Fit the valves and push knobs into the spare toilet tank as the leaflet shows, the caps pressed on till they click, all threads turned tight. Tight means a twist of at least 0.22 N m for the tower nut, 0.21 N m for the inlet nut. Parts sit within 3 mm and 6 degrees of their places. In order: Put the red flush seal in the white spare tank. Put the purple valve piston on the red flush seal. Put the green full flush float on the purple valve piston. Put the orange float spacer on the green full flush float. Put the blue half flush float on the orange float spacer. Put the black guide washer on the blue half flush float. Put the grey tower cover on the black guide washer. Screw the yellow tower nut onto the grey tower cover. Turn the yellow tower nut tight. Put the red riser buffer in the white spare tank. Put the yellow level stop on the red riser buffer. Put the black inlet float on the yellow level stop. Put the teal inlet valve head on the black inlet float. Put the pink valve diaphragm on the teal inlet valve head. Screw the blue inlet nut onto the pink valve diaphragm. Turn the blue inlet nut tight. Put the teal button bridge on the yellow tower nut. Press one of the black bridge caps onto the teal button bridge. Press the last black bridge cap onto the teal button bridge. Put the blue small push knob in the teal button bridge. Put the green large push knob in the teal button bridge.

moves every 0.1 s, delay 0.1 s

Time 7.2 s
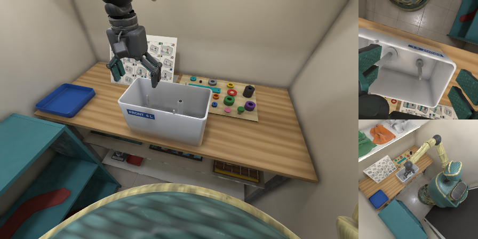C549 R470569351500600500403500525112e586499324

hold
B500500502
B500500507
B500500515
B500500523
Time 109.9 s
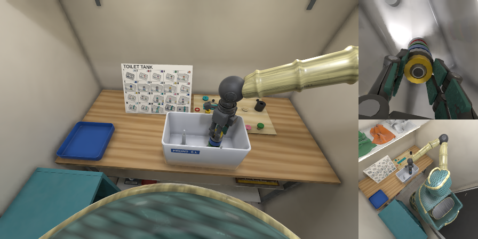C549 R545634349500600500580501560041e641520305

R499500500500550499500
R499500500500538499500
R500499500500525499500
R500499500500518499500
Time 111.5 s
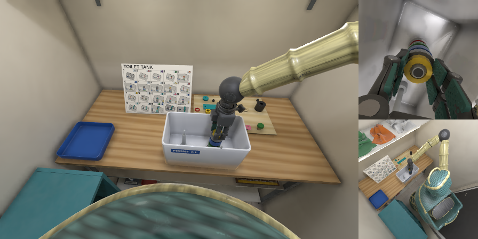C549 R545634349500600500499500400041e624498303

hold
R499500500500500500500
hold
hold
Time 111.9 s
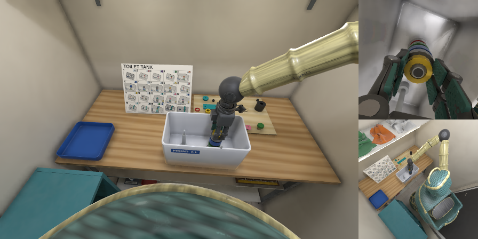C549 R544634349500600500498500400041e623498303

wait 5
R499500500500500500510
R499500500500500500509
hold
hold
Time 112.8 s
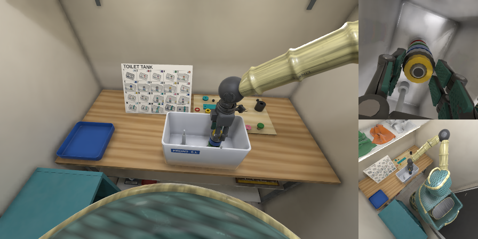C549 R544635349500600500498500400051e623498303

hold
R501499500500486500500
R501499500500465500500
R501500500500452500500
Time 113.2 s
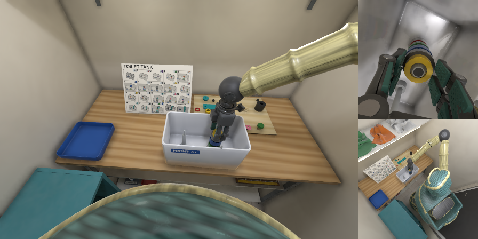C549 R545634349500600500522500403050e627501303

R501500500500449499500
R500500500500448499500
R498500500500448500500
R499500500499448500500
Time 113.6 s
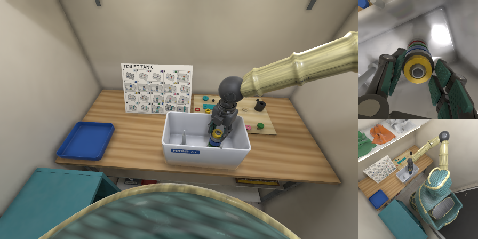C549 R545634349500600500584500446050e634509304

R501500500499448500500e515520502
R500500500500448500500
R499501499500448500500
R499500499500448500500
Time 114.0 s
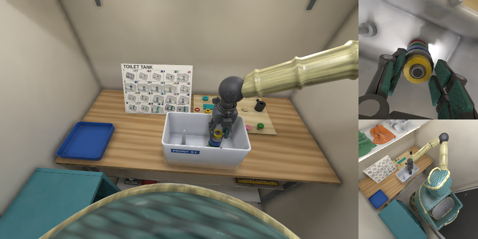C549 R545634349500600500598500521050e639516305

R499500500500448500500
R500500501500448500500e511517501
R500501500499448500500
R500500500499448500500
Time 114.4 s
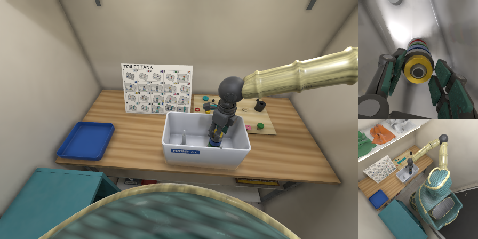C549 R545635349500600500555500583050e643523306

R499500500500448500500
R499500499500448500500
R499500499500447500500
R500500500500447500500e507514500
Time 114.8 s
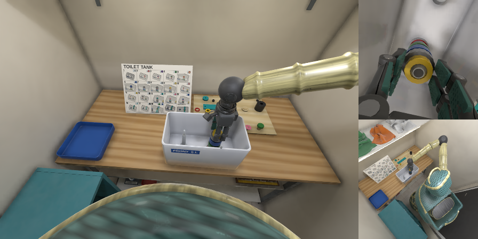C549 R545634349500600500480500598050e645527306

R500500500500448500500
R500500500499448500500
R499500500499448500500
R499500500500448500500
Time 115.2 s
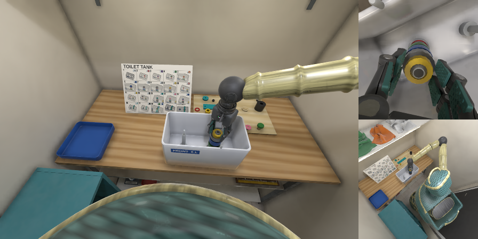C549 R545634349500600500417500556050e648532306

R499500500500448500500e505512501
R500500500500448500500
R500500500500448500500
R499500500500461500500
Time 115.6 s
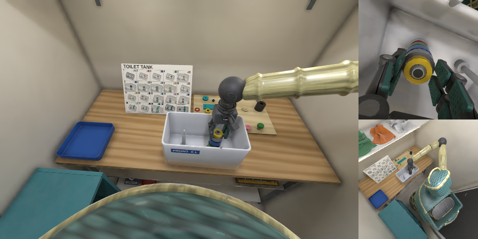C549 R545634349500600500402500481050e650536306

R499500499500482500500
R500500500
R500500500500500500481
R500500500
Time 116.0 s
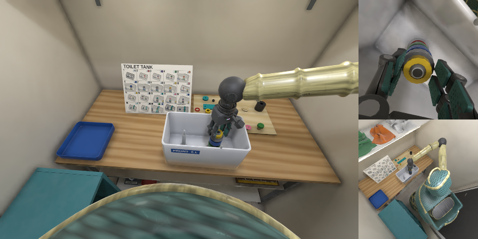C549 R545634349500600500406500466050e650537306

hold
hold
hold
R499500500500514500500
R499500500500535500500
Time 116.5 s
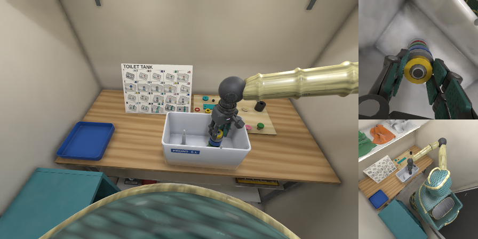C549 R545634349500600500406500466041e650537306

R499500500500548500500
R499500500500551500500e497494500
R500500500500551500500
R500500500500551500500
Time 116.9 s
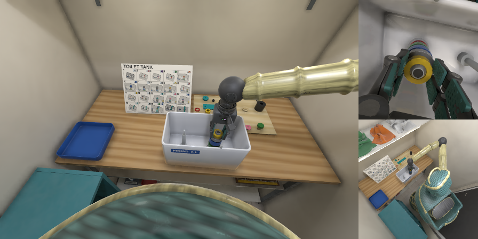C549 R545634349500600500404500527041e649534306

R500500500500552500500
R500500500500552500500
R500500500500552500500e496490499
R500500500500552500500
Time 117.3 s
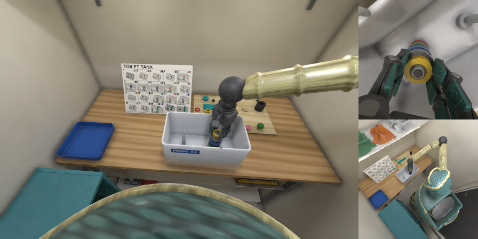C549 R545634349500600500458500591041e646528306

R500500500500551500500e495491500
R500500499500551499500
R500500499500552499500
R500500499500552500500
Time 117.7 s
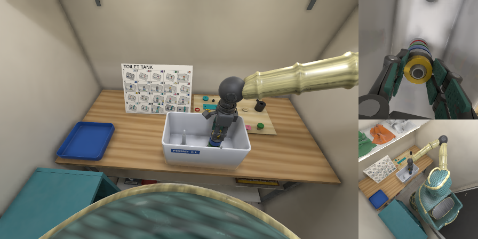C549 R545635349500600500533500594041e644524305

R500500499500552500500e493489499
R500499499500551499500
R500499499500550499500
R500499499500540499500
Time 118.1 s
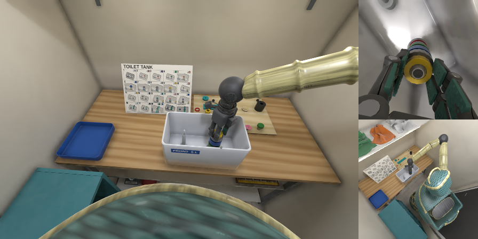C549 R545635349499600500585500553041e641520305

R500499499500527499500
R500499499500520499500
R500499499500518499500e497497500
R500499499500517499500
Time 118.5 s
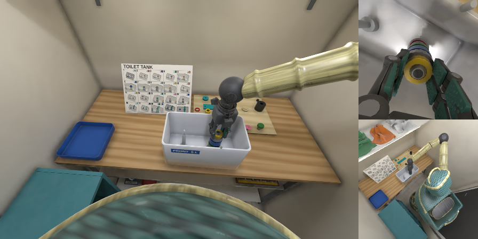C549 R545635349499600500600501505041e639516305

R500499499500517499500
R500499499500513499500
R500499499500509499500
R500499499500506500500
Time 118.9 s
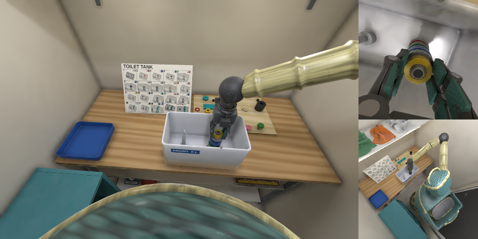C549 R545634349500600500599500484041e638514305

R500500500500498500500
hold
hold
hold
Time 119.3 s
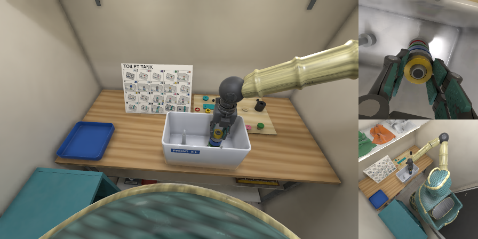C549 R545634349500600500599500483041e638514305

hold
R500500500500503500500
R500500500500507500500
R500500500500506500500
hold
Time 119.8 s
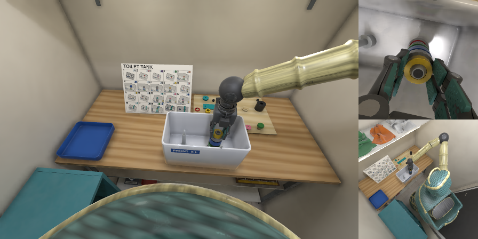C549 R545634349499600500598501479041e637514305

hold
R500500500500503500500
R500500500500505500500
hold
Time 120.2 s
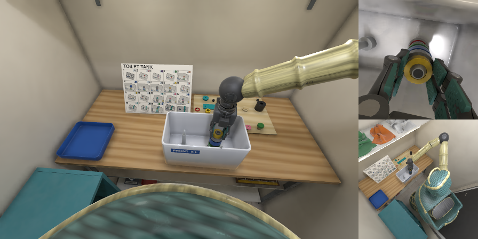C549 R545634349499600500597501476041e637513305

hold
R500500500500502500513
hold
hold
